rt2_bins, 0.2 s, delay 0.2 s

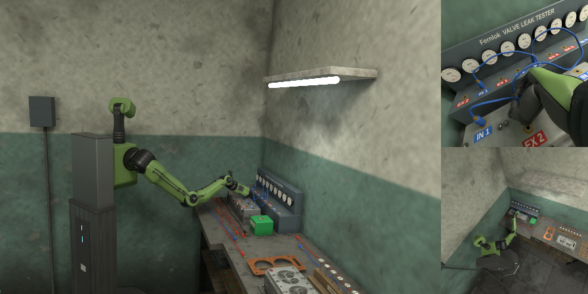R 735 -420 895, 74 23 -63, 23 -97 -8, 3, tips 17 34 106, 19 60 107, 7 44 68, -10 42 60. Base. Camera -885 -1331 1513, 81 57 -16, 58 -81 5

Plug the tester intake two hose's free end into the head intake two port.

0 117 124 148 115 132 130 214 128 130 128 129 127 128 129 128 127 128 128 128 128 128 128
